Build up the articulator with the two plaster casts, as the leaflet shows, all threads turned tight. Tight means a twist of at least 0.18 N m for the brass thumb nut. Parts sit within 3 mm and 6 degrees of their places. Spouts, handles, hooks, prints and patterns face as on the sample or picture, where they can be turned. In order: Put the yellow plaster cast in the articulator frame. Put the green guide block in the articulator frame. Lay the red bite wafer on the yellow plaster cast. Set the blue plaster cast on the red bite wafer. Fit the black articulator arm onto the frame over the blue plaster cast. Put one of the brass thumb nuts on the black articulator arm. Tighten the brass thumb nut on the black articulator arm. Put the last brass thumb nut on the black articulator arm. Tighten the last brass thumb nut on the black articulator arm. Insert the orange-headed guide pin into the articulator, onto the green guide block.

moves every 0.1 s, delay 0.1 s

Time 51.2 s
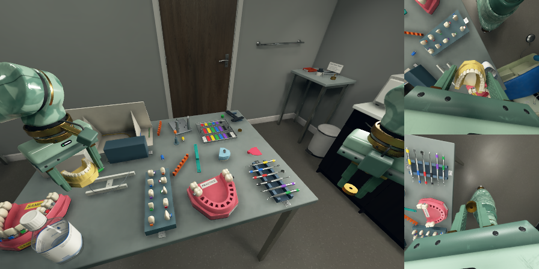C537 R583580305500600500560500420024e634535253 L429580314500600500450500413067e372539271 E503537

R501500500 L500499500 B502487503
B503480505
B504474506
B505468507
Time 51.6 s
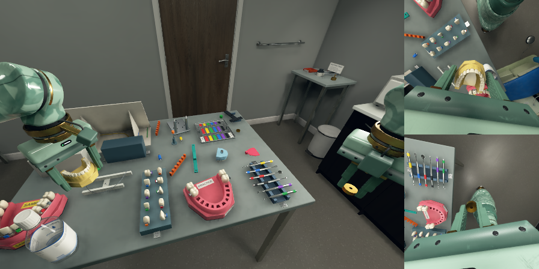C537 R584580305500600500560500420024e633535252 L429581314500600500450500413067e371539271 E503537

B506463508
B507458509
B508453510
B509449511
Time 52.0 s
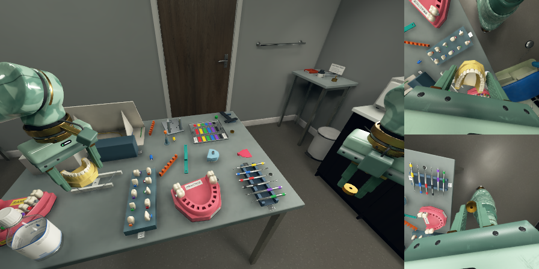C537 R584580305500600500560500420024e632535252 L429581314500600500450500413067e370539271 E503537

B509445512
B510441513
B510440513
B510438513
